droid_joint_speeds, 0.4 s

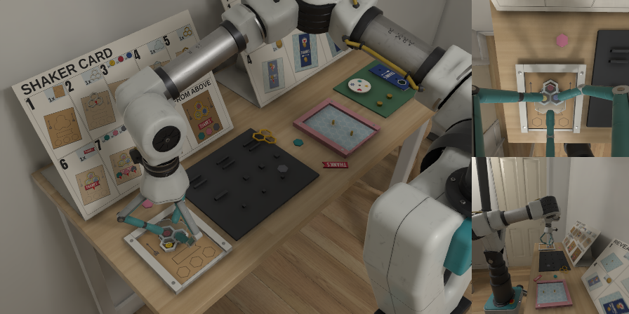R joints 112 -3 -110 86 -72 71 20, 430 194 16, 0 0 -100, -44 -90 0, 30, tips 0 -21 166, 19 11 167, -19 11 167. Torso joints 269. Camera -87 468 808, 54 -46 -71, -65 -76 0

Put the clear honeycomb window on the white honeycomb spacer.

[-0.06, -0.02, -0.05, -0.02, -0.05, -0.05, 0.00, 0.91, 0.000, 0.000, 0.000, 0.000, 0.000, 0.000, 0.000, 0.000, 0.000, 0.000]
